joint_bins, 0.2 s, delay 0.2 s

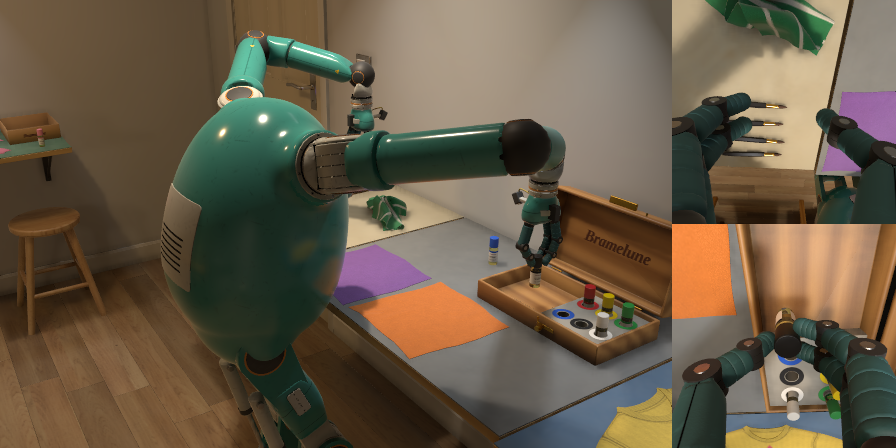R joints 98 83 -93 105 99 -72 41, 460 -332 134, 0 1 -100, 100 0 0, 13, tips 0 -15 145, 12 16 147, -12 15 146. L joints 115 87 -101 115 -75 76 -42, 423 303 201, 0 1 -100, 0 -100 -1, 56, tips 0 37 145, 12 -36 146, -12 -36 146. Torso joints 462. Base. Camera -611 -1341 796, 46 80 -37, 86 -51 -2

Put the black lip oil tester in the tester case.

118 136 130 109 133 129 99 0 128 128 128 128 128 128 128 128 128 128 128 128 128 128 128 128 112 128 128 128 128 128 128 128 128 128 128 128 128 128
